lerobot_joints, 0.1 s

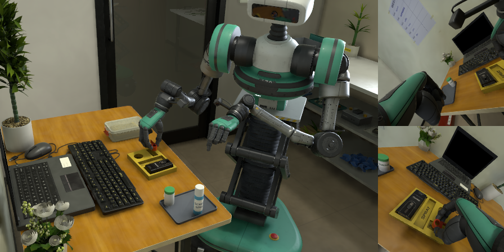R joints -3 19 15 135 10 -92 33, 415 -342 57, 2 11 -99, 84 -55 -5, 14, tips 15 30 124, 24 59 125, 7 60 125, -10 42 56, -22 42 51. L joints 37 12 -71 121 -29 -80 58, 431 -112 115, 51 -14 -85, -82 23 -53, 0, tips 21 -44 80, 17 -47 124, 6 -44 74, -10 -41 66, -22 -38 60. Torso joints 203. Base. Camera 1493 221 760, -83 -32 -45, -39 92 5
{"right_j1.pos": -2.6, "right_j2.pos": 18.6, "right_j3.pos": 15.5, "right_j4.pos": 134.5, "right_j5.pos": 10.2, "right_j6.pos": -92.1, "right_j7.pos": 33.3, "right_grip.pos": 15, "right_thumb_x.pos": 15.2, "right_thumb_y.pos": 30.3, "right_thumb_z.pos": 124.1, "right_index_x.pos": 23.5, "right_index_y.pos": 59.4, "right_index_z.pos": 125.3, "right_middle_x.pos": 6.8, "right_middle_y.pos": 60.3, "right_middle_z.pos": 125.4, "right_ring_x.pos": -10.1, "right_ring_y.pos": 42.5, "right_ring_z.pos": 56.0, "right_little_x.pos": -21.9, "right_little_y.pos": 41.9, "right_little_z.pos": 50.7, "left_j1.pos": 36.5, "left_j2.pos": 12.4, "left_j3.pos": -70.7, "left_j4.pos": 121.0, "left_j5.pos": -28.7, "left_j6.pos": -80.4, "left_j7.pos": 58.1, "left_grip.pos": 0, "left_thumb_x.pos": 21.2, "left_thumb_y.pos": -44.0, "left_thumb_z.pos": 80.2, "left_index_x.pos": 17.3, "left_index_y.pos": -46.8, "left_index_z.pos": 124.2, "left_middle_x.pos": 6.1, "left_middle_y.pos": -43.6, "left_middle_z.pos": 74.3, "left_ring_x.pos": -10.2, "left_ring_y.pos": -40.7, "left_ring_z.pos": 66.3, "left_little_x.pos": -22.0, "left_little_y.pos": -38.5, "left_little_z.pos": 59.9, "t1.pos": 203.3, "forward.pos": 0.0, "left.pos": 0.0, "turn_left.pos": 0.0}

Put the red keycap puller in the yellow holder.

{"right_j1.pos": -3.3, "right_j2.pos": 17.9, "right_j3.pos": 14.3, "right_j4.pos": 133.3, "right_j5.pos": 8.4, "right_j6.pos": -90.2, "right_j7.pos": 34.3, "right_grip.pos": 0, "right_thumb_x.pos": 16.2, "right_thumb_y.pos": 40.9, "right_thumb_z.pos": 121.4, "right_index_x.pos": 22.6, "right_index_y.pos": 54.6, "right_index_z.pos": 124.0, "right_middle_x.pos": 6.4, "right_middle_y.pos": 54.7, "right_middle_z.pos": 123.2, "right_ring_x.pos": -10.5, "right_ring_y.pos": 42.0, "right_ring_z.pos": 56.7, "right_little_x.pos": -21.4, "right_little_y.pos": 41.5, "right_little_z.pos": 51.0, "left_j1.pos": 36.5, "left_j2.pos": 12.4, "left_j3.pos": -70.7, "left_j4.pos": 121.0, "left_j5.pos": -28.7, "left_j6.pos": -80.4, "left_j7.pos": 58.1, "left_grip.pos": 0, "left_thumb_x.pos": 21.5, "left_thumb_y.pos": -44.2, "left_thumb_z.pos": 80.4, "left_index_x.pos": 16.7, "left_index_y.pos": -48.1, "left_index_z.pos": 125.0, "left_middle_x.pos": 5.8, "left_middle_y.pos": -44.0, "left_middle_z.pos": 74.6, "left_ring_x.pos": -10.1, "left_ring_y.pos": -40.8, "left_ring_z.pos": 66.8, "left_little_x.pos": -22.1, "left_little_y.pos": -38.8, "left_little_z.pos": 60.3, "t1.pos": 203.3, "forward.pos": 0.0, "left.pos": 0.0, "turn_left.pos": 0.0}
